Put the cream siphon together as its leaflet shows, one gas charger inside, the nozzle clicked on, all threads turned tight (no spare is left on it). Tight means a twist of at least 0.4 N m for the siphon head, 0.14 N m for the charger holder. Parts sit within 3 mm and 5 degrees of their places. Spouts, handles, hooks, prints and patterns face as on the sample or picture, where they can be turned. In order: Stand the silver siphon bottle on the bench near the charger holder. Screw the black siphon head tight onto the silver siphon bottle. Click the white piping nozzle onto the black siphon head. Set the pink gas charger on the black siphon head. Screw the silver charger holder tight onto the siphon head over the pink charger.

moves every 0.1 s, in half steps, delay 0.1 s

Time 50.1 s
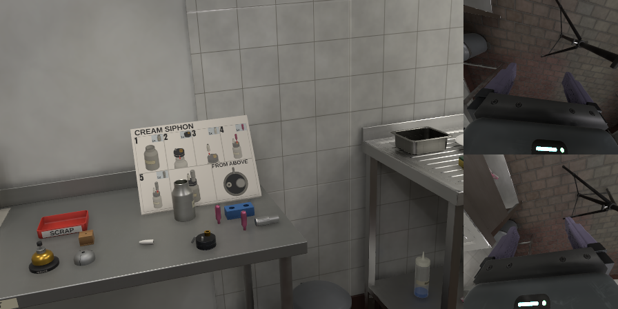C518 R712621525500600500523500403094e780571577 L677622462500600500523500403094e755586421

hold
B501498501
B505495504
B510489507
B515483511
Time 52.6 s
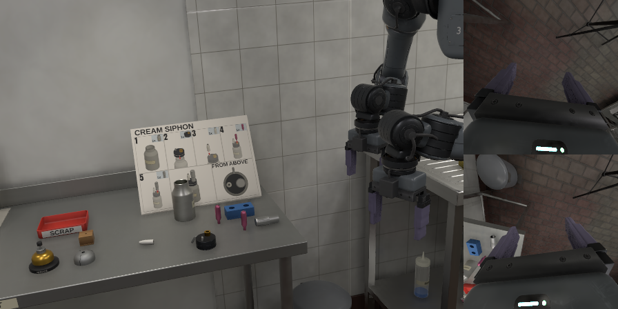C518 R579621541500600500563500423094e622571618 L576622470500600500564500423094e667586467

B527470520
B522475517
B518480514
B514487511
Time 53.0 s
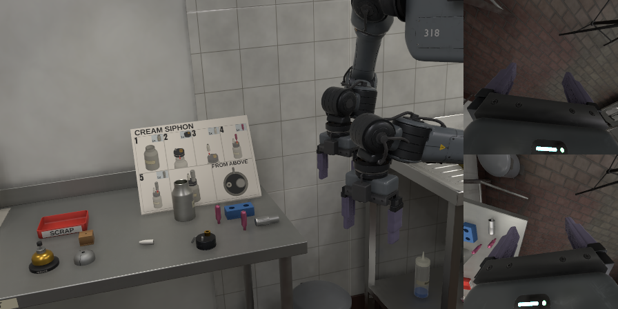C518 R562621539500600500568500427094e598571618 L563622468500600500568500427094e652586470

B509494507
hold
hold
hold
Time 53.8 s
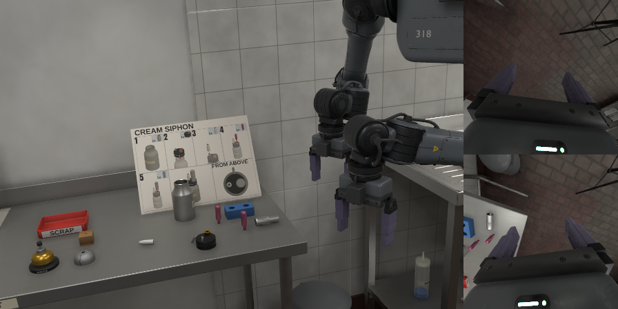C518 R558621537500600500569500428094e590571617 L560622466500600500569500428094e648586470

R497500500
R492500499500496503500
R482498496500492507500
R470496492502488513500
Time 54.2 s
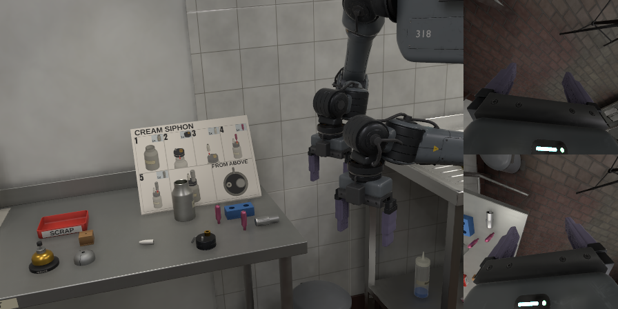C518 R556621537498600500571501429094e590571616 L560622466500600500569500428094e648586470

R459494490500482517500
R449490487500478520500
R443488482502474523500
R432484478503470528500
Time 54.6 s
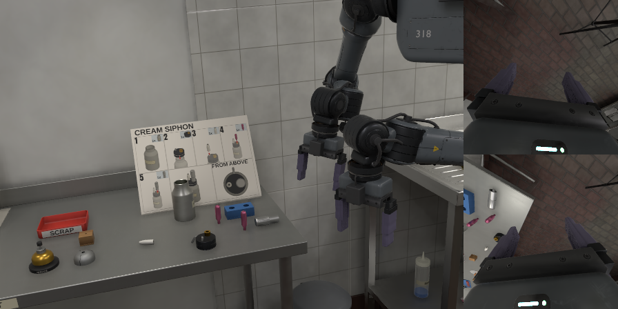C518 R547619534484599500579512440094e582570618 L560622466500600500569500428094e648586470

R425478475503466532500
R422472470503462535500
R419466467503458535500
R420462464506456535500
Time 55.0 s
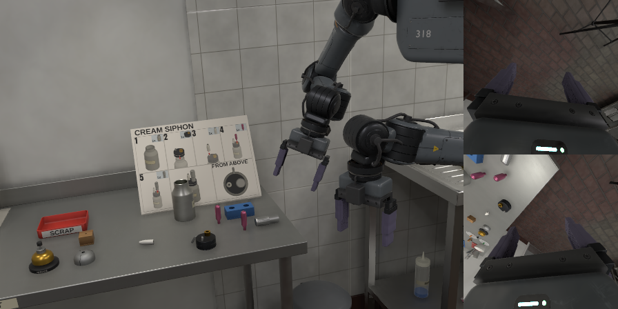C518 R529614529461592495587535465094e565565619 L560622466500600500569500428094e648586470

R420460461507454537500e424454503
R420456461510450537500e426446504
R425454465512450538500e425432502
R429452470516450535500e424422503
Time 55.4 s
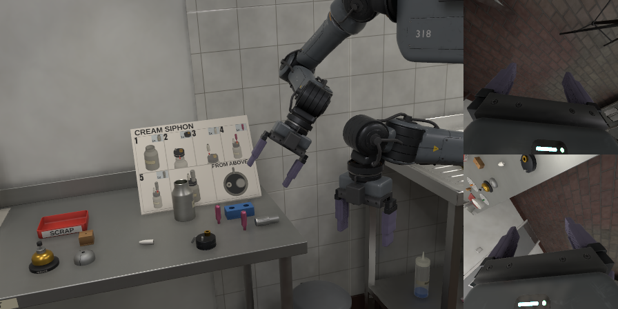C518 R512604520440578482580561500094e548555619 L560622466500600500569500428094e648586470

R431452476519450533500e431416500
R437456484522452531500e438408500
R436458497528454529500e447402501
R435458510532456527500e456392500
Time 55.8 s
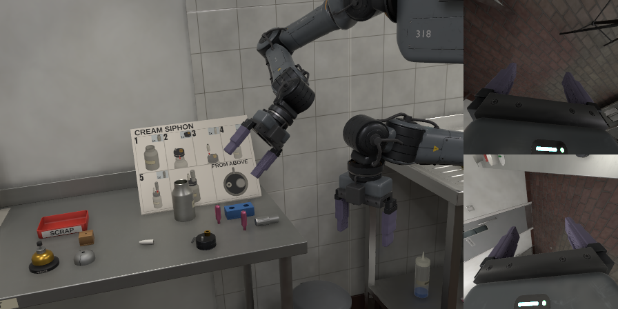C518 R496594516431566470555575538094e532536620 L560622466500600500569500428094e648586470

R436458524534462523500e468390503
R435458540537468520500
R435456554540472518500
R435452567541478515500e502386503
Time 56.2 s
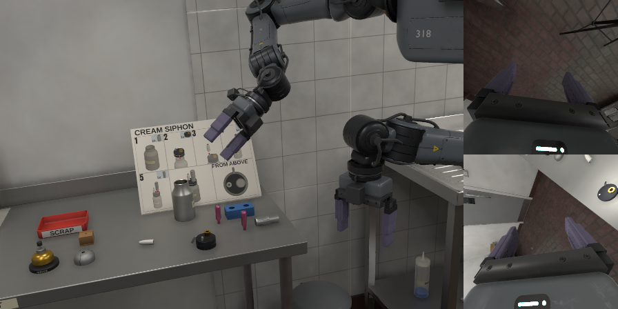C518 R482584523429562468527566570094e524512620 L560622466500600500569500428094e648586470

R437448580541486512500e515400507
R440444590539492509500e526404508
R445440599539496506500e532408507
R453436603536502506500e536418506
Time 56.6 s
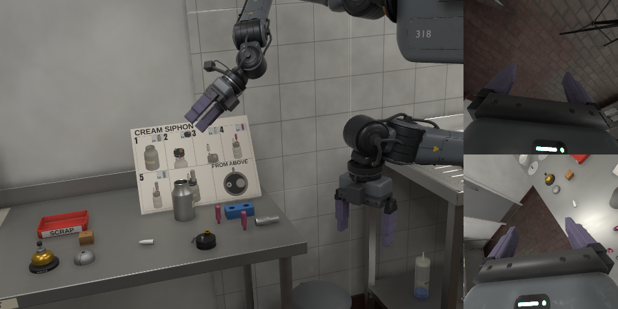C518 R468572541426565480514543589094e527488622 L560622466500600500569500428094e648586470

R460434605534506505500e541426505
R467432605532510504500e542432504
R477432601528512502500e542442504
R485434595524514502500e544450506
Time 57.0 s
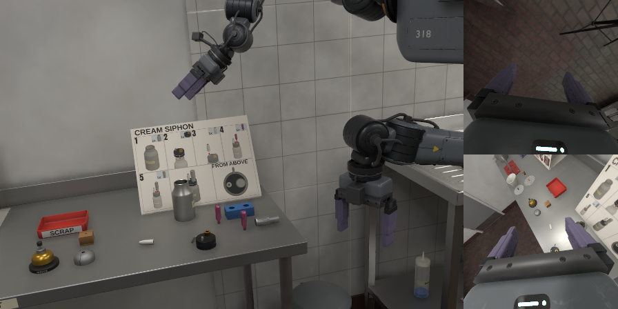C518 R460557565424565501517519597094e536470623 L560622466500600500569500428094e648586470

R493440589520514500500e541458502
R497446578517514500500e538464502
R501454566514512499500e531472502
R503464552510510500500e526478501
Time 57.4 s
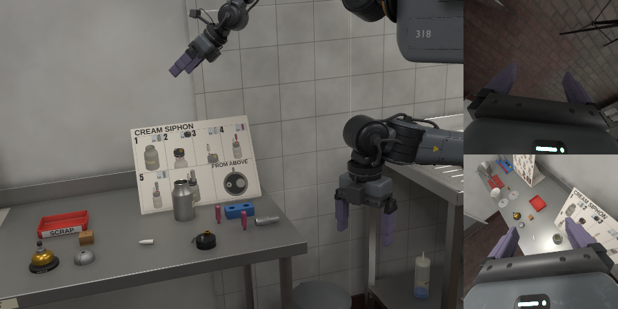C518 R459544584425563518527505596094e546460624 L560622466500600500569500428094e648586470

R504472539508508501500e519484499
R504482526506506501500e512490499
R502490513503504500500e504496499
hold
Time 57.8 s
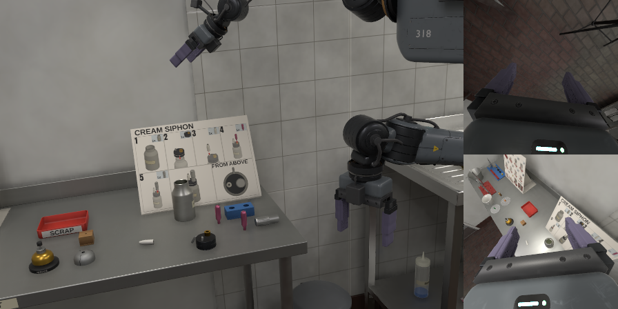C518 R460538592426562525532500595094e551456624 L560622466500600500569500428094e648586470

hold
hold
L495476521498508504500
L488448538496520508500
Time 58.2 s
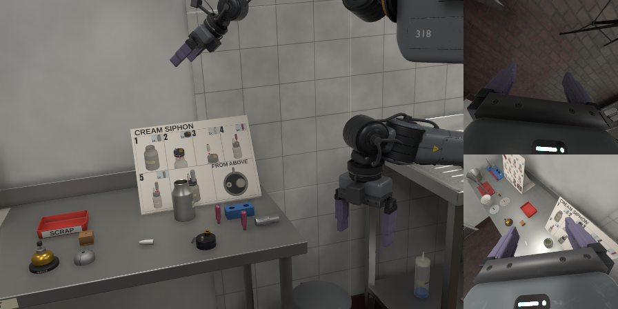C518 R460538592426562526533500594094e551456624 L560622467500600500569500427094e648586470

L478430541490540517500
L470422534483562524500
R500500500 L467426526477574526500
L462436520475576528500
